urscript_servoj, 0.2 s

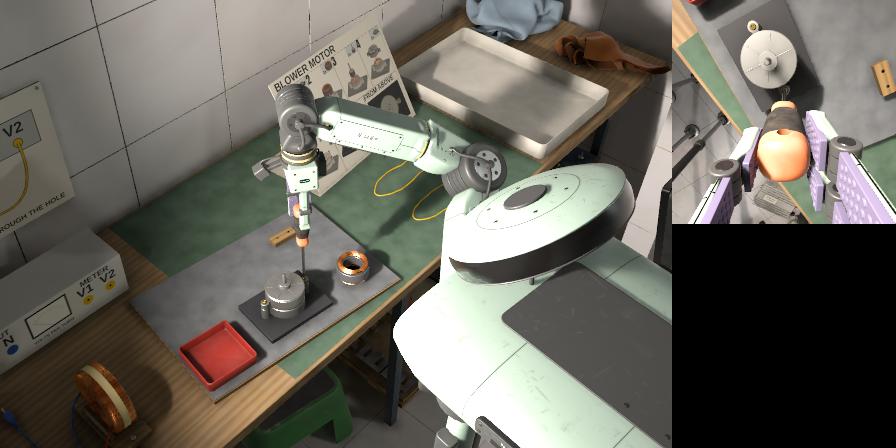R joints 56 114 -59 100 -58 114 -5, 628 9 1106, 0 -1 -100, 89 -45 0, 31. Torso joints 613. Base. Camera -247 676 2148, 54 -47 -70, -65 -76 0
servoj([0.9695, 1.9896, -1.0297, 1.7532, -1.0193, 1.9821, -0.0905])
rq_move(189)
set_torso([0.613])
set_base([0.000, 0.000, 0.0000])

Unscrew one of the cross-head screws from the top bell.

servoj([0.9614, 1.9698, -1.0157, 1.7557, -1.0385, 1.9971, -0.6063])
rq_move(209)
set_torso([0.612])
set_base([0.000, 0.000, 0.0001])
